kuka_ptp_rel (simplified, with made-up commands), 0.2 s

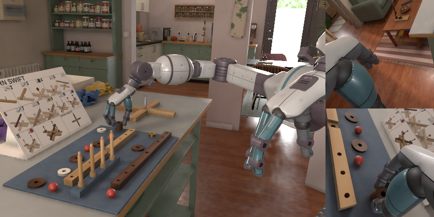R joints 101 97 -63 98 95 -55 -3, 643 -677 899, 0 0 -100, 100 9 0, 23, tips 21 37 153, 30 79 155, 6 82 154. L joints 145 54 -75 132 82 -97 77, 586 138 1089, 0 0 -100, -100 0 0, 119, tips 21 14 152, 30 -130 154, 6 -130 154. Torso joints 274. Base. Camera 1025 494 1331, -43 -86 -28, -90 44 3

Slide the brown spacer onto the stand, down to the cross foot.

R: PTP_REL {A1 0.75, A2 2.62, A3 0.63, A4 -0.40, A5 1.59, A6 -1.43, A7 -0.74}
R: GRIP(8.4)
L: PTP_REL {A1 0.06, A2 -0.05, A3 0.02, A4 0.00, A5 0.04, A6 -0.05, A7 0.04}
